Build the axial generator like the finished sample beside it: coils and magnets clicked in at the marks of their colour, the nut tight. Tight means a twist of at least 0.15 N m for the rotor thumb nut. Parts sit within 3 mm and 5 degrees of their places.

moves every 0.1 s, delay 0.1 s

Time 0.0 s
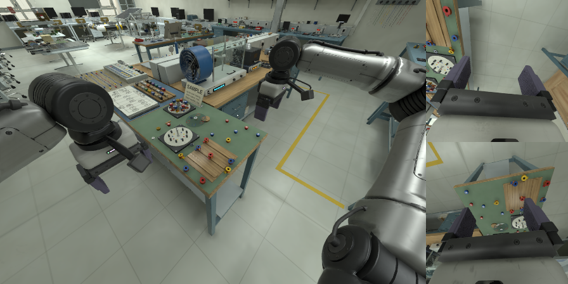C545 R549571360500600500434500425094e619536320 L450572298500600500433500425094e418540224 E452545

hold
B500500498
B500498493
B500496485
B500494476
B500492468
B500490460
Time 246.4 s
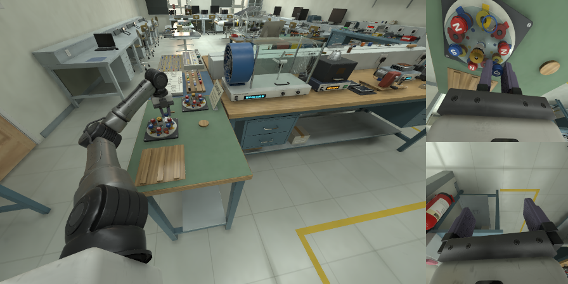C544 R595571129500600500464500593094e528537084 L437605410501600499591500542020e396591347 E569545

L478513519e504504502
L492523508
L500523502
L500516500
L500507501
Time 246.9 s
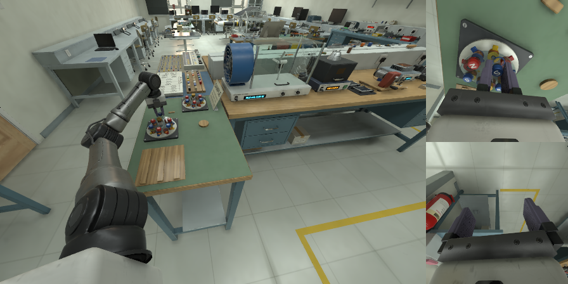C545 R595571129500600500464500593094e528537084 L427612418500600499591500542020e397593347 E569545

hold
hold
hold
hold
L502503501
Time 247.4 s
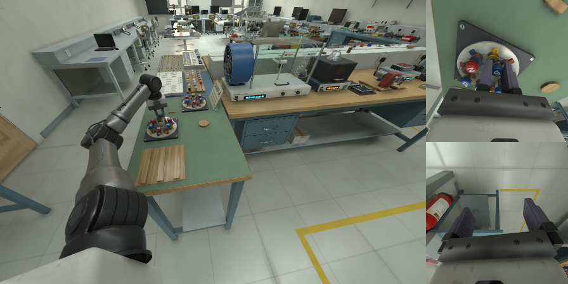C544 R595571129500600500464500593094e528537084 L427614418500600500591500542020e397593347 E569545

L503506501
L503508501
L501508500
L500506500
hold
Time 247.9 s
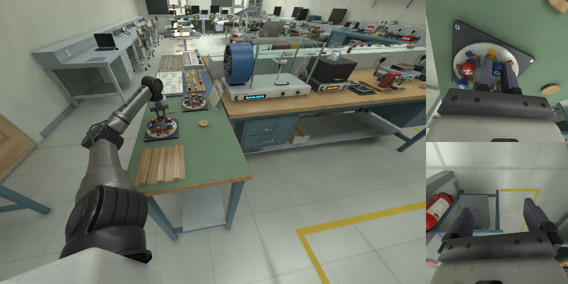C544 R595571129500600500464500593094e528537084 L428616418500600500591500542020e397594347 E569545

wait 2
L498508500
L496512500
L496515500
L496517500
hold
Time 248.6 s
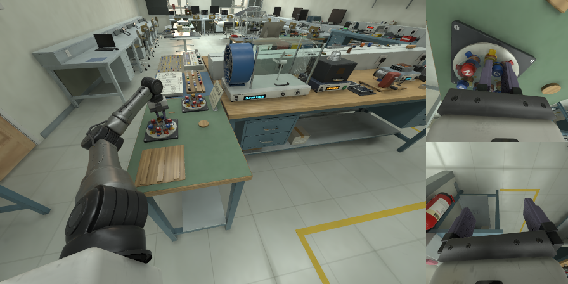C544 R595572129500600500464500593094e528537084 L428617418501600500591499541021e397595346 E569545

hold
hold
hold
L496506501500499501510
L496500501
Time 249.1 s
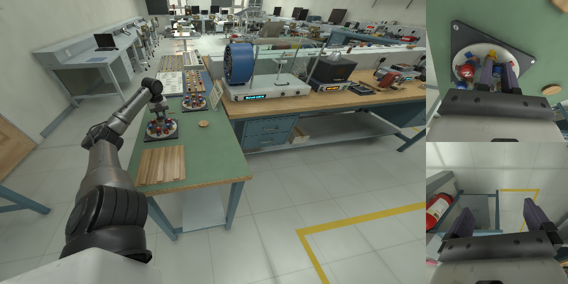C544 R595571129500600500464500593094e528537084 L428617418501600499591500542020e397595346 E569545

L497499501
hold
hold
hold
hold
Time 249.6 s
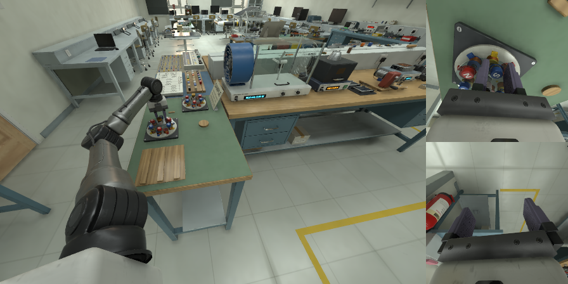C544 R595571129500600500464500593094e528537084 L427617418500600499591500542030e397594347 E569545

hold
hold
hold
hold
hold
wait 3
